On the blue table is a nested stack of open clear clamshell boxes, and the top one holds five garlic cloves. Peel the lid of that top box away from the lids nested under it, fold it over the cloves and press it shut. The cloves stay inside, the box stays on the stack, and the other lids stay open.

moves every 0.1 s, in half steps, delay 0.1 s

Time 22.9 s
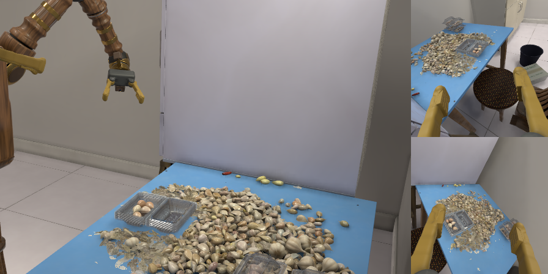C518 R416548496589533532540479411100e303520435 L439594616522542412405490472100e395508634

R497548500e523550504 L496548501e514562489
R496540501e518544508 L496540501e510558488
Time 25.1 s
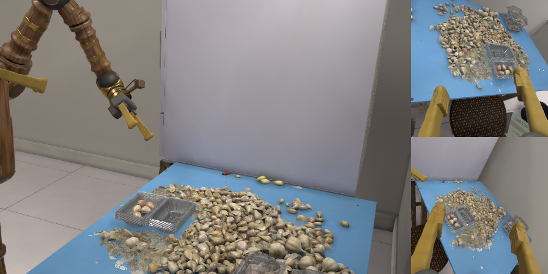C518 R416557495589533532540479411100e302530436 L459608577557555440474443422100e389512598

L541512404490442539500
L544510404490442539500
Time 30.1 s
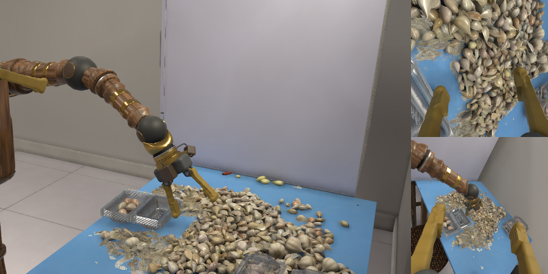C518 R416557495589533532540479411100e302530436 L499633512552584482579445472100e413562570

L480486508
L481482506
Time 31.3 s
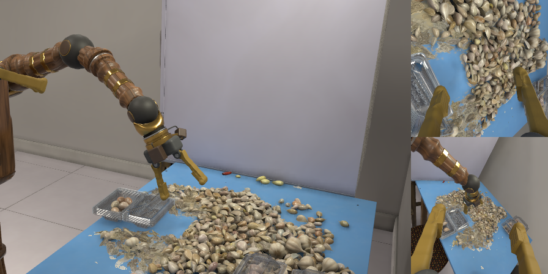C518 R416557495589533532540479411100e302530436 L492622514550585483580448472100e410547574

L464464512
L463466513
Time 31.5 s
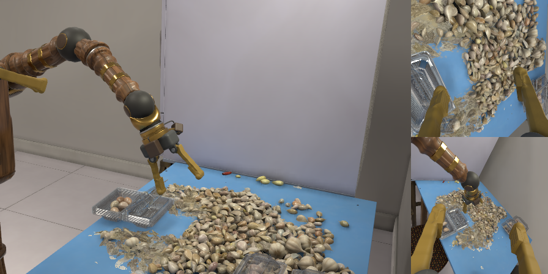C518 R416557495589533532540479411100e302530436 L490619515550585483580447472100e408543575

L460468516
L453470517
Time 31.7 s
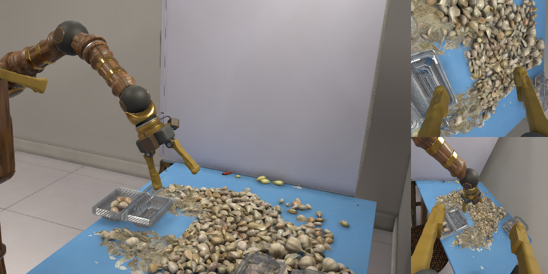C518 R416557495589533532540479411100e302530436 L487616516550585483580447472100e406539576

L447474520
L443482521
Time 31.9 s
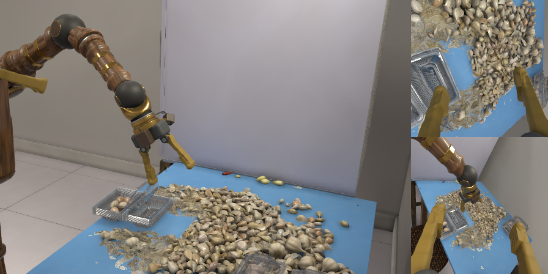C518 R416557495589533532540479411100e302530436 L484614517550585483580447472100e404535577

L440490521501500507500
L438498522505500514500
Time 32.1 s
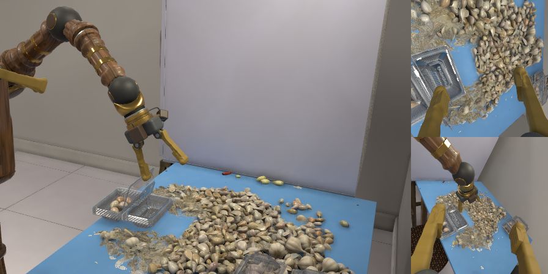C518 R416557495589533532540479411100e302530436 L479612519550585483580447472100e401530578

L443506521508500520500
L448512518508500520500
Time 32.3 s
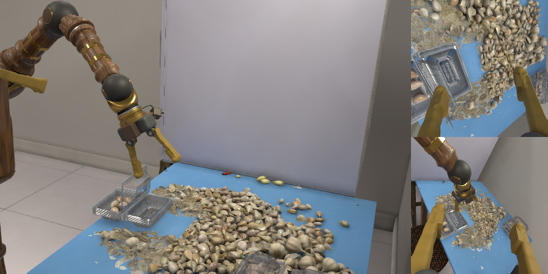C518 R416557495589533532540479411100e302530436 L475612520547587483582450471100e399527579

L459514514505500517500
L469512510504500513500
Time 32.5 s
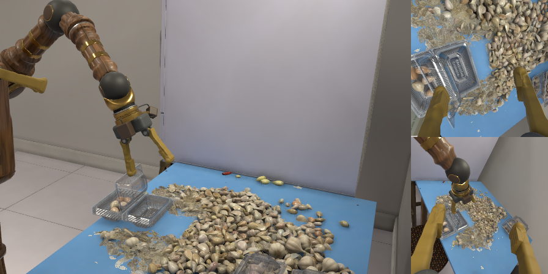C518 R416557495589533532540479411100e302530436 L470613522542590486585456470100e399526581

L481508506
hold
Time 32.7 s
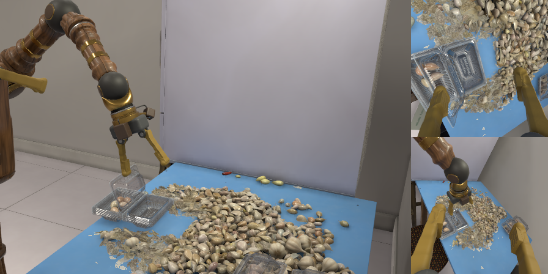C518 R416557495589533532540479411100e302530436 L468614523538591487586460470100e399526582

hold
L496498501500500500460
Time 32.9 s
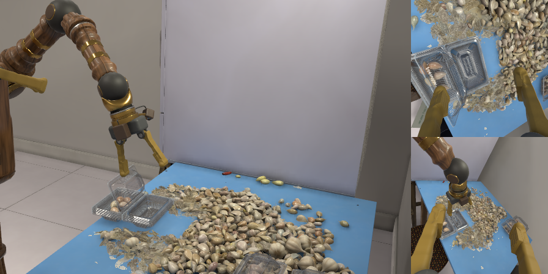C518 R416557495589533532540479411100e302530436 L467615523537592487587461470100e400526582

L497498503500500500460
L497498503500500500460
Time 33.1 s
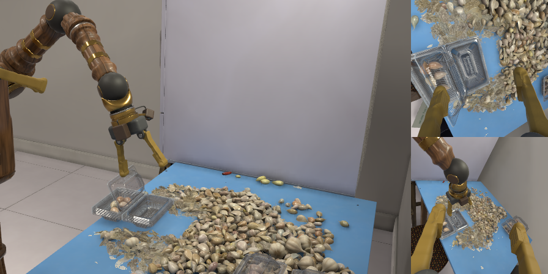C518 R416557495589533532540479411100e302530436 L467615523537592487587461470099e400526582

L499498501500500500465
hold
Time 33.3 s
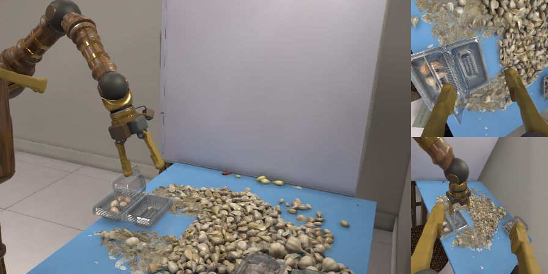C518 R416557495589533532540479411100e302530436 L467615523536592487587461470067e400526582

L496498501
hold
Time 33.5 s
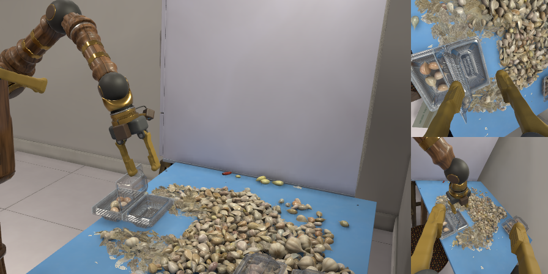C518 R416557495589533532540479411100e302530436 L467615523536592487587462470052e400527582

hold
hold
L486500505
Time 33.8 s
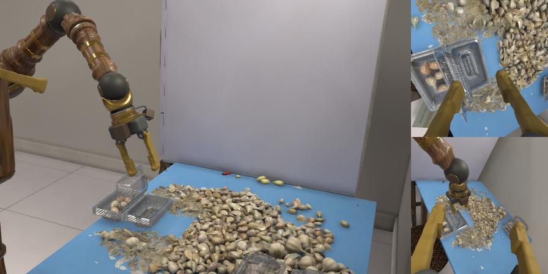C518 R416557495589533532540479411100e302530436 L467615523536592487587462470052e400526582

L473502509
L459508514
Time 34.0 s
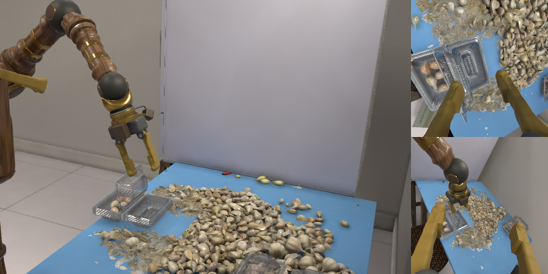C518 R416557495589533532540479411100e302530436 L466615524536592487587462470052e400526582

L448514518
L446524521
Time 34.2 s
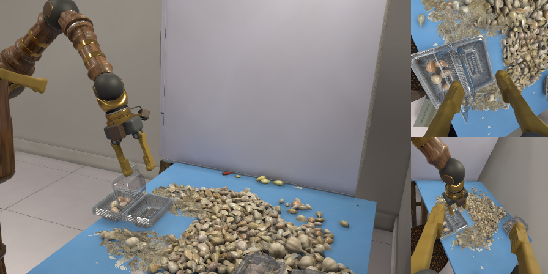C518 R416557495589533532540479411100e302530436 L463616525536592487587461470052e398524583

L447530520
L451538518
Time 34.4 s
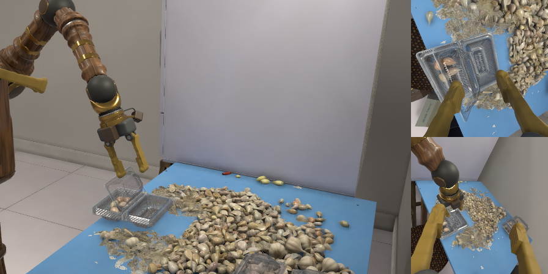C518 R416557495589533532540479411100e302530436 L458618526537592487587461470052e395522582

L456544514
L463546513
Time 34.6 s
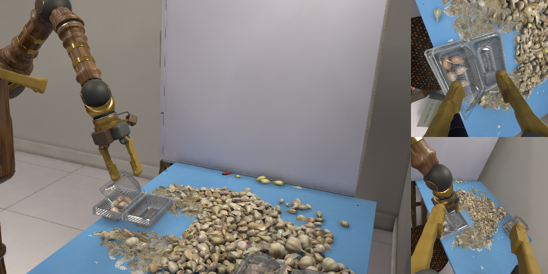C518 R416557495589533532540479411100e302530436 L454621528537592487587461470052e393521581

L471544510
L486538505
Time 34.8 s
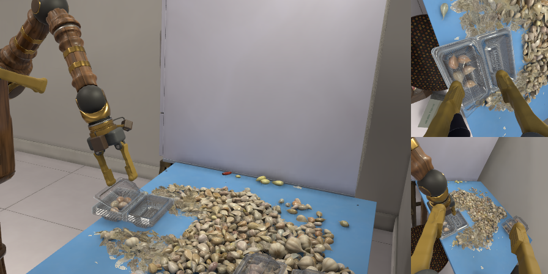C518 R416557495589533532540479411100e302530436 L451625529536592487587461470052e392521579

L499530501
L516518493
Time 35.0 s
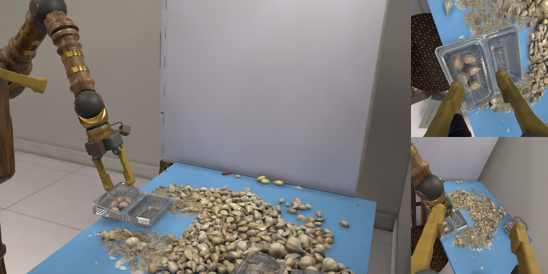C518 R416557495589533532540479411100e302530436 L450629529536592487587461470052e391522577

L526508489
L534502487
